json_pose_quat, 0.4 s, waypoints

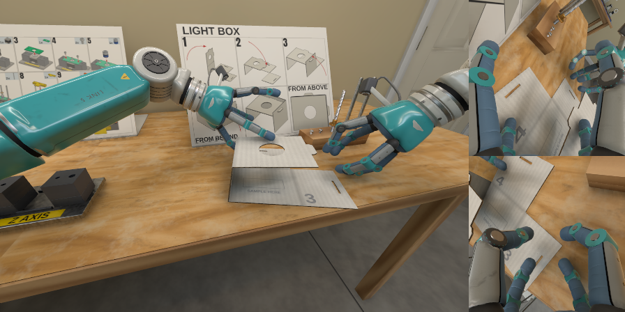R 448 -201 37, 20 62 -76, -23 -73 -65, 46, tips 0 -29 123, 29 0 123, 0 30 123, -29 0 123. L 523 -52 74, 8 -88 -46, 18 -44 88, 126, tips 0 73 123, 73 0 123, 0 -70 124, -73 0 123. Base. Head 0 32. Camera 166 0 217, 85 0 -53, -1 -100 0
{"right": {"position": [0.448, -0.201, 0.037], "rotation": [0.341, -0.928, 0.143, -0.054], "gripper": 0.046, "thumb": [0.000, -0.029, 0.123], "index": [0.029, 0.000, 0.123], "middle": [0.000, 0.030, 0.123], "ring": [-0.029, 0.000, 0.123]}, "left": {"position": [0.523, -0.052, 0.074], "rotation": [0.520, 0.849, 0.097, -0.013], "gripper": 0.126, "thumb": [0.000, 0.073, 0.123], "index": [0.073, 0.000, 0.123], "middle": [0.000, -0.070, 0.124], "ring": [-0.073, 0.000, 0.123]}, "base": [0.000, 0.000, 0.000], "head": [-0.005, 0.553]}

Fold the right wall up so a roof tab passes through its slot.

{"right": {"position": [0.448, -0.197, 0.025], "rotation": [0.340, -0.928, 0.142, -0.053], "gripper": 0.045}, "left": {"position": [0.521, -0.052, 0.070], "rotation": [0.525, 0.847, 0.085, -0.011], "index": [0.072, 0.000, 0.123], "middle": [0.000, -0.086, 0.117], "ring": [-0.072, 0.000, 0.123]}, "base": [-0.001, 0.000, 0.000]}
